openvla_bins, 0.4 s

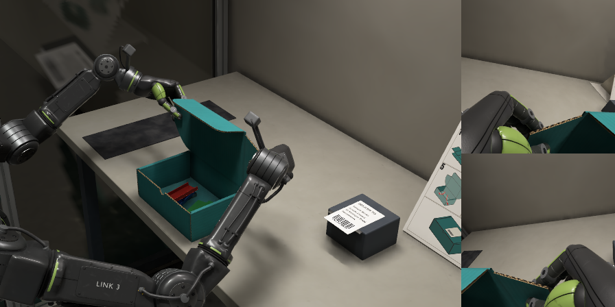R 59 19 1524, -48 16 87, 82 -27 50, 0, tips 15 37 124, 22 50 126, 4 52 124, -13 51 122, -28 49 109. L -125 -101 1731, 53 81 -24, -75 32 -57, 0, tips 15 -38 124, 21 -52 124, 4 -52 125, -13 -50 121, -27 -50 109. Base. Camera 960, 1 -86 -50

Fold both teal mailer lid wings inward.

122 130 126 127 177 155 0 128 128 128 128 128 128 128 128 128 128 128 128 128 128 128 124 130 124 130 80 100 0 128 128 128 128 128 128 128 128 128 128 128 128 128 128 128 128 128 128
